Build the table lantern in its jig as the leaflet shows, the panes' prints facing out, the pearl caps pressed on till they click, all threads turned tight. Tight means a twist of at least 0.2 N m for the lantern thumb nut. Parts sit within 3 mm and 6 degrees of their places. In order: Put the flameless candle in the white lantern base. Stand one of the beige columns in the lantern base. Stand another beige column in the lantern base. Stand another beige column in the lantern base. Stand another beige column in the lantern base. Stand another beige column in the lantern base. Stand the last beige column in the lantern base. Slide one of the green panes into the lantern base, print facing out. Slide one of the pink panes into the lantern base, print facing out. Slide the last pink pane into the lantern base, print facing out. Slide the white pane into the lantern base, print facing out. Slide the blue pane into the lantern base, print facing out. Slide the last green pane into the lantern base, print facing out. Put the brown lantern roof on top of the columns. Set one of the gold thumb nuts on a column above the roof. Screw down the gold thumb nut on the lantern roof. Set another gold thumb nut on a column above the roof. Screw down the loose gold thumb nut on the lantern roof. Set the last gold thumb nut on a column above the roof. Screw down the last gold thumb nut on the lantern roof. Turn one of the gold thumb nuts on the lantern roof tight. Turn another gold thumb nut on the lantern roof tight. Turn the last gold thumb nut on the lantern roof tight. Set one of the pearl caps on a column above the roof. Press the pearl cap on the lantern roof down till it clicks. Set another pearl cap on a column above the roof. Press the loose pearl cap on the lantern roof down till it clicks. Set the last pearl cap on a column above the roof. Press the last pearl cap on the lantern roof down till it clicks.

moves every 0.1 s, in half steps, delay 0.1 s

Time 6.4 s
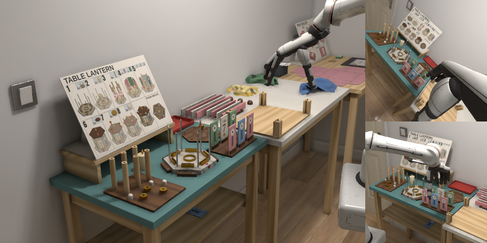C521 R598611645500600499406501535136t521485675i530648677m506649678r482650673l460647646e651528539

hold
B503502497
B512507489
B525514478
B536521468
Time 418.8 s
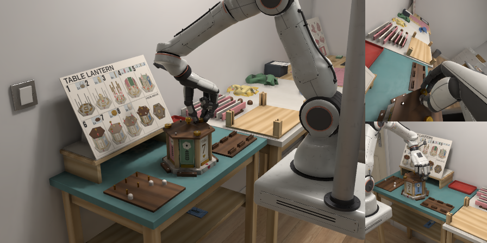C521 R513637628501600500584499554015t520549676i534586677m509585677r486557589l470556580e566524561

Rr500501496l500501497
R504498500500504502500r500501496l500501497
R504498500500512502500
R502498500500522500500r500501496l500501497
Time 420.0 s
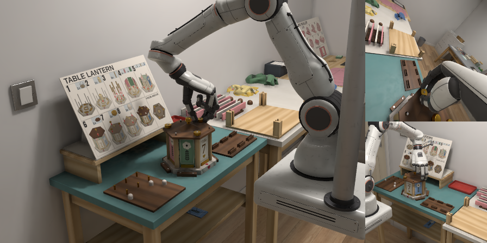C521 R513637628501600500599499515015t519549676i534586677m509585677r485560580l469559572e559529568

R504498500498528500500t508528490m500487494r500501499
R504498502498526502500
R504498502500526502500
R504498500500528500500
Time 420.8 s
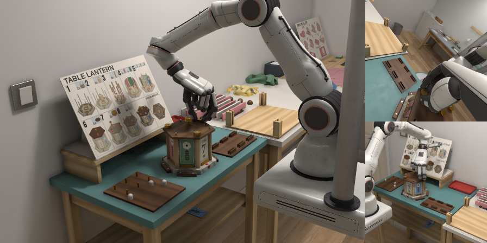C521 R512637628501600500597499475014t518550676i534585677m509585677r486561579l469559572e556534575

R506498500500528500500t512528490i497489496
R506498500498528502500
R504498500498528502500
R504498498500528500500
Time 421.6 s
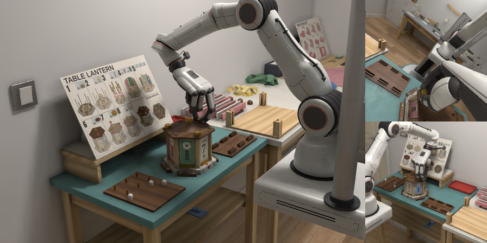C521 R513637629501600500578500438013t521550676i534584677m509585677r486561579l469559572e556537581

R504498498498528502500
R504498498498528502500
R504498498500528500500
R502498496500528500500
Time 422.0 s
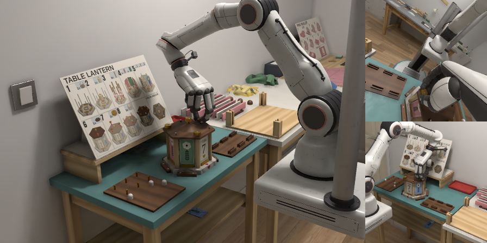C521 R513637629501600500564500424013t520550676i534584677m509586677r486561579l469559572e557538584

R502498496500520500500
R502498496500514502500
R502498496498512502500
R502498496498512500500t512527490m499484494
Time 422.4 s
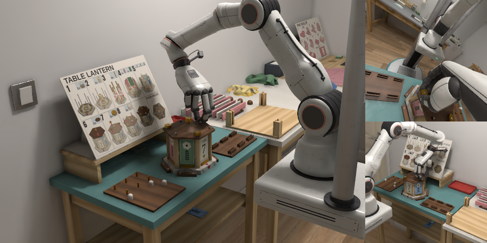C521 R513637629500600500554500416013t519550676i534584677m509586677r486561579l469559572e559537585

R502500496500510500500
R502498496500510500500
R502498498500498500500
Rt513528490m499484493
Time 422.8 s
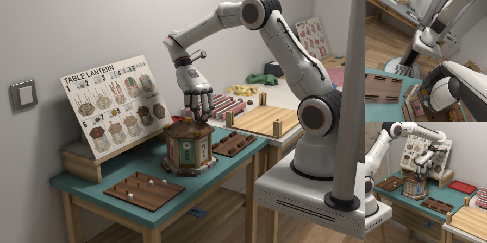C521 R513637629501600500549500413013t519550676i534583676m509586678r486561579l469559572e559537585

hold
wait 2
Rt508517495i498494498m499490496
R502498498500504500500t501503499i500499499m500498499
R502498498500506500500t500499500i500501500m500501500
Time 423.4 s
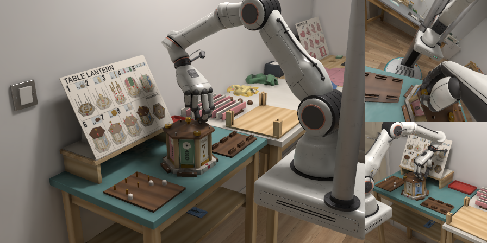C521 R513637629501600500551500414015t519549676i534584677m508587678r486561579l469559572e559537585

Rt501499500i500502500m500501500
R500500498500504500500t501499500i500502500m500502500
R500496500t501498500i500503500m500502500
R502482500t502494500i500506501m500505500r500498503l501498503
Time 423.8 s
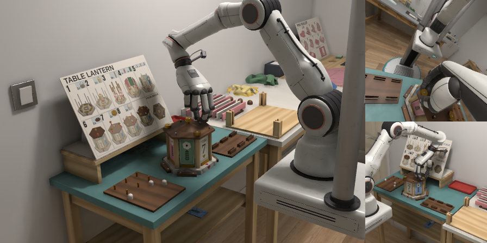C521 R513637629501600500549500413020t519547676i534587677m508589678r486561579l469559572e559538585

R502468498500498500500t502494500i499508501m500503500r500498505l500498505
R502466498500496500500i499505501r500496507l501496506
R502472500500496500500i500500501r500498508l501498507
R502484500l501500505
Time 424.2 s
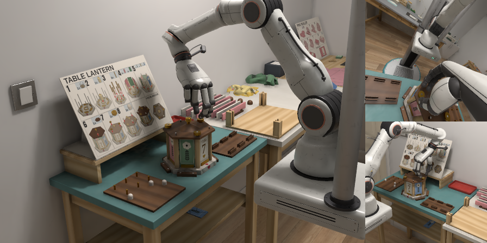C521 R513630629500600500551500414030t521541676i534593678m509592678r486557587l469555579e560536584

R502494500r500501505l500501504
Rr500500503l501500503
Rr500500503
Ri500501500
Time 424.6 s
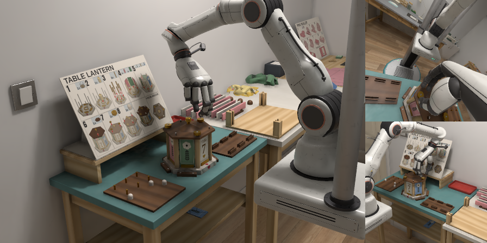C521 R513630629501600500551500414030t521541676i534592678m509592678r486557593l470555584e560536584

R502498498t500494502i499509502m500495496l500500501
Rt500477504i496527504m499478479
Rt501463502i495543501m499471455
Rt501453497i492540497m500477439
Rt501465495i492528494m501491457
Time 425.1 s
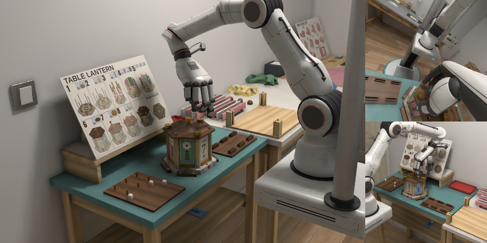C521 R513630629501600500551500414064t521512680i530629682m507564642r486557593l470555585e560536584

Ri493513496
Rm501501493
Rm501502494
hold
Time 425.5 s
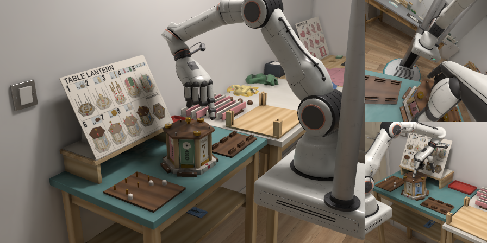C521 R513630629501600500551500414098t522485675i522647677m508560610r486557593l470555585e560536584

hold
hold
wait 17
R497484492500498500500t500508502i500498501
R489472481500496500500t500514502i500493502
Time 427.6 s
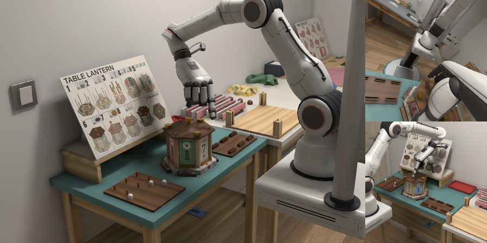C521 R513629629501600500552499414098t522486675i521648676m509562605r486557593l470555585e560536583

R480474469500492500500t500516501i500489501
R473486460500490498500t500512500i500489500
R463498449500486498500t499510499i500491499
R460506441498486500500t500512500i500491500
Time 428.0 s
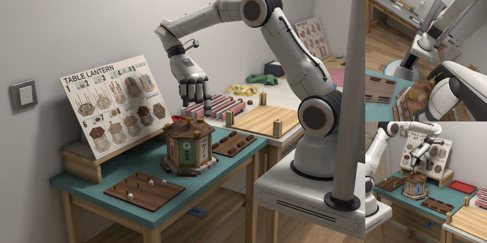C521 R508625622501600500557499418074t522503677i522634678m509562605r486557593l470555585e559535580

R460510439498486500500t500514500i500488500
R460510441500484500500t500512500i500488500
R458510439500484500500t500510496i500489500
R458510439498484500500t500508492i500488493
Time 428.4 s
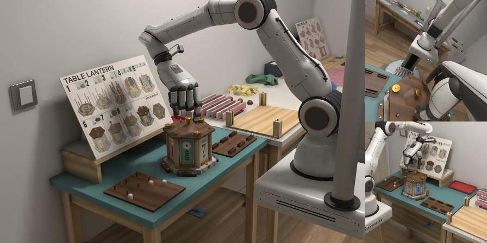C521 R498628609502600500566499425052t522518676i522620678m509562605r486557593l470555585e554535575

R458510439498484500500t501509484i500488487
R460512441498486500500t501507486i502488481
R458510441498486500500t500503492i502490486
R458510441498484500500t501506493i502490492
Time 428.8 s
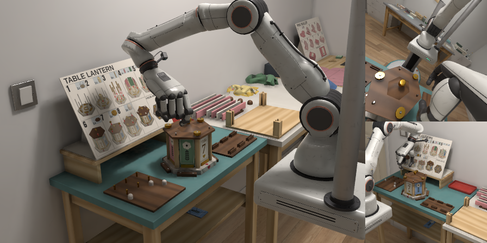C521 R487631594504600500575497434030t523530660i523601659m509562605r486557593l470555585e546538569

R460510439498484502500t502511495i501492498
R460510439498484502500t502511495i499503505m500500499r500500499l500500499
R458510441498484500500t499497499i500498500m499500500r500500501l501500500
R458510441500486500500t499498500
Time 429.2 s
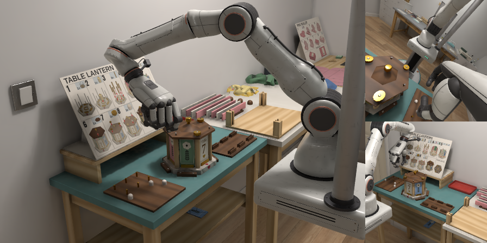C521 R478633581505600499583496445019t524539654i523597660m509562605r486557593l470555584e538543563

R460512441500486502500t500499500i499504501r500500501
R460510439498484502500t502514497i501495496m500500497r500500497l500501498
R460514443498484500500t501503500i501497498m500500501r500500499l499500500
R462520445498486500500t501505500i501498497m501500500l500499500
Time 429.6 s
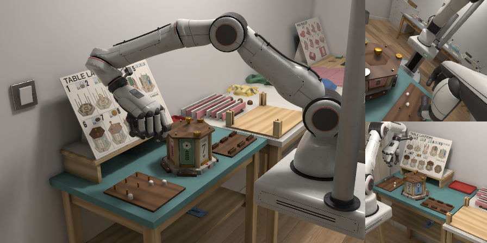C521 R469636569505600499588495453013t525543653i524594657m508562603r486557592l470556583e533547559

R465528450498486502500t500506499i500496498m501500498r500501498l501500498
R467532454498488502500t501513495i501491495m500500495r500500496l501501496
R471536456498490502500t501510496i501491496r500500496l501501496
R472542462500490502500t499491503i499503503m500500503r500500503l500500503
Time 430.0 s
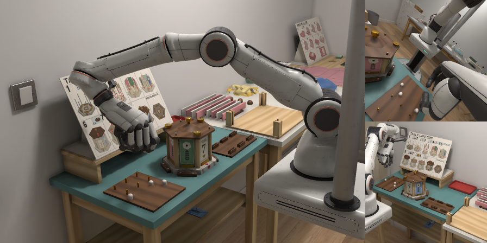C521 R460644557506600499593494463000t526554650i526586652m509562600r486557589l470556580e524559552

R478548468500490502500m500500503r500500503l500500503
R484554475498492502500m500500503r500500503
R487556483m500500503r500500502l500500501
R491558489500498502500i500501500
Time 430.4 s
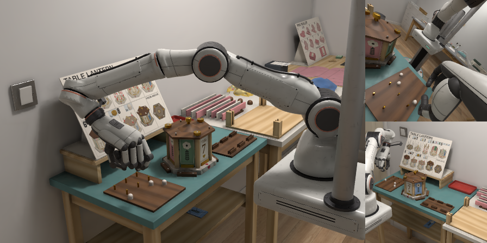C521 R456656551507600499595493468014t524541655i524592656m509561604r486557593l470556584e518568549

R494554494500498504500
R498548496
R500540498
R502532500
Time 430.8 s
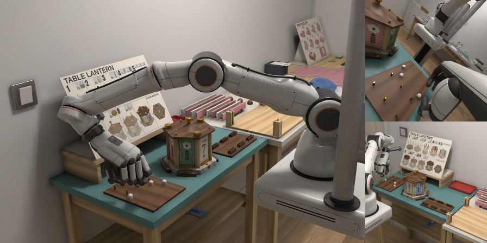C521 R455667549506600499595494469015t524541655i524593656m509562606r486557594l470556584e516574548

R502516502
hold
R502498502500498500500
hold
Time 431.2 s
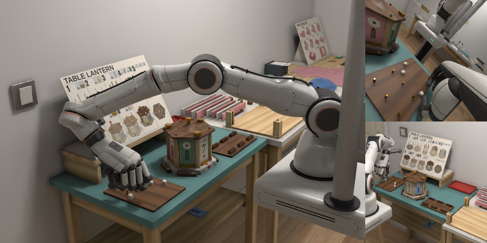C521 R455670549506600499595494469015t524541655i524593656m509562606r486557594l470556584e516575548

hold
hold
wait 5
R504502500
R504506500
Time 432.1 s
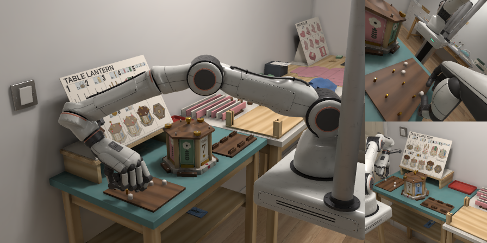C521 R455670549506600499595494470015t524541655i524593656m509562606r486557594l470556584e516575548

R502508502
R502510502
R504510502
R504510500
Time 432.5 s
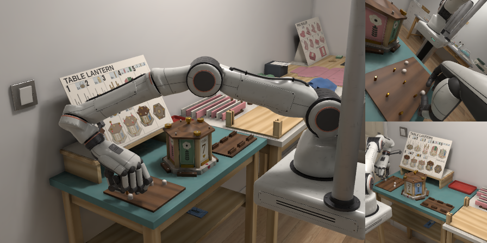C521 R455672549506600499595494470015t524541655i524593656m509562606r486557594l470556584e515577548

R502508500
R502508500
R502508500
R502508500
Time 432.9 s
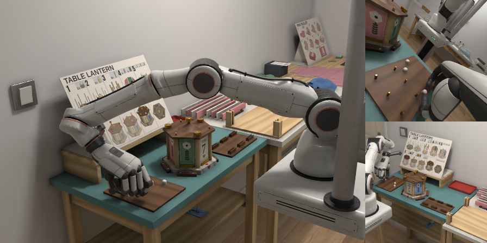C521 R455675549506600499595494470015t524541655i524593656m509562606r486557594l470556584e515578548

R502508500
R504506500
R504506500
R502504500
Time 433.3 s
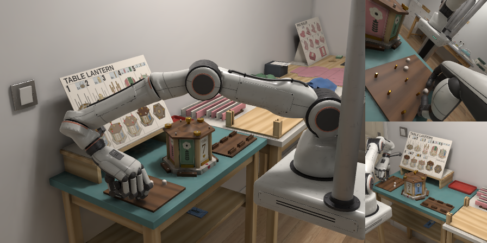C521 R455677549506600499595494470015t524541655i524593656m509562606r486557594l470556584e514579548

R504498500
R504496500
hold
hold
hold
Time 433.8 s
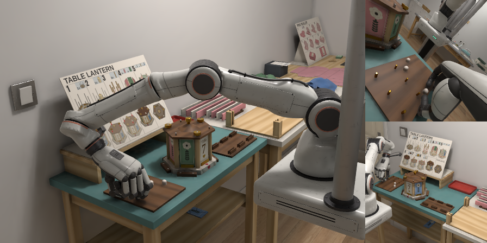C521 R455677549506600499595494470015t524541655i524593656m509562606r486557594l470556584e514579548

hold
R502498500500502500500t500504500i500496500
Rt500505500i500495500
R504498500500504500500
Ri500495500
R502498502500502502500t500502500i500495500
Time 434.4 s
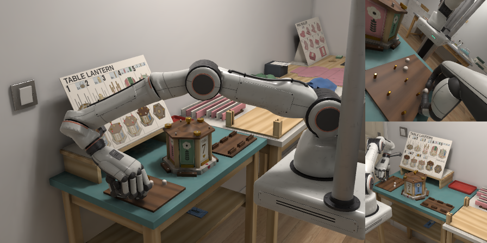C521 R455677549506600499594494468008t524546655i525588657m509562606r486557594l470556584e514579549

R502498500500502502500i500495500
R502496500500504500500t500503500i500495500
Rt500503500i500495500
Rt500504500i501494500
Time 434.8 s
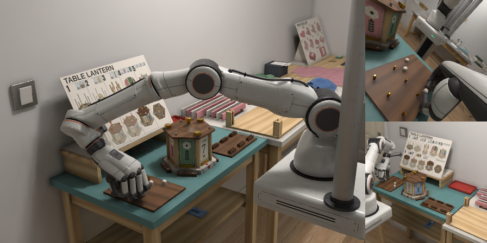C521 R454676549506600499594494466002t524548655i525582657m509562606r486557594l470556584e515579549

Rt500500499i500498499m500500499r500500499
Rt501502498i501498497m500500496r500500496l501500497
Rm500499495
R504494500t501505499i501496499m500500495r500500496l501501496
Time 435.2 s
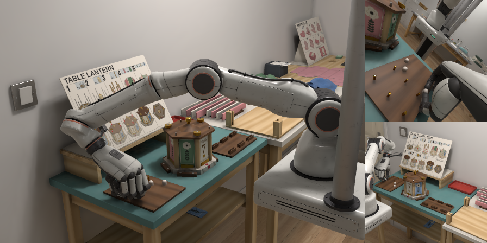C521 R455677549506600499594494466002t524548654i526581656m509561602r486557591l470556582e515579549

R504470500m500500495r500500496l500501496
R506442502m500500496r500500496
R519422515500494500500m500500496r500501496l500501497
R536420530500486500500
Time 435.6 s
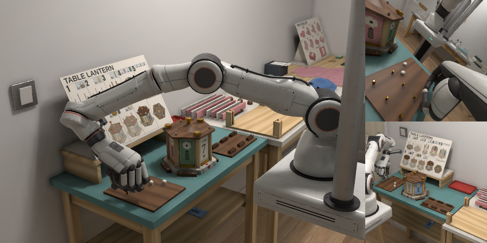C521 R456666551505600499595495468001t524549655i526581657m509561597r486557586l470557578e517571549

R555432548500480500500t500503498m500501498r499502498l500501498
R570448561500474498500
R576456567500472496500
R578456567502472496500
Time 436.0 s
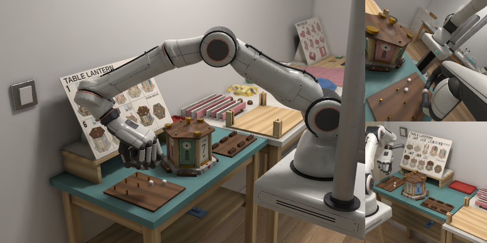C521 R469654563504600499599496485001t524549654i526581657m509562595r486559584l469558576e528552551

R578454567502470496500
R578454567502470496500
R578456569502472496500
R578456569502472496500
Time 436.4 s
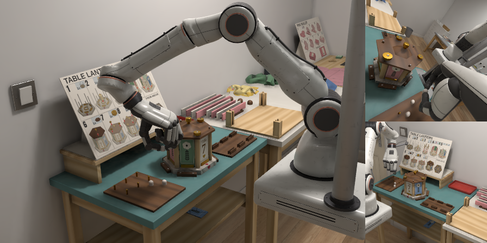C521 R485644578503600500600497508001t524549654i526581657m509562595r486559584l469558576e543537553

R576456567502472496500
R578456567502472496500
R578456567502470496500
R576456567502472496500
